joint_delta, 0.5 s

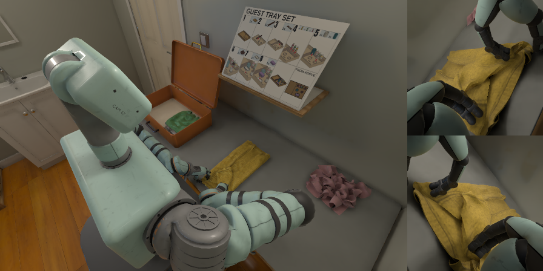R joints 65 29 -116 120 28 -96 146, 289 -45 15, 9 3 -100, 94 32 9, 35, tips 13 16 104, 18 63 105, 3 63 105. L joints 24 40 -78 124 13 -86 99, 282 75 14, 8 -2 -100, -94 33 -9, 29, tips 12 -19 104, 18 -60 105, 3 -61 105. Torso joints 329. Base. Camera 5 -332 836, 42 55 -72, 75 -66 -7

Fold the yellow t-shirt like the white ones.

R498497499492496508498499t500500500i500497500m500498500 L500499499493497508500499t500501500i500501500m501501501 B500500500
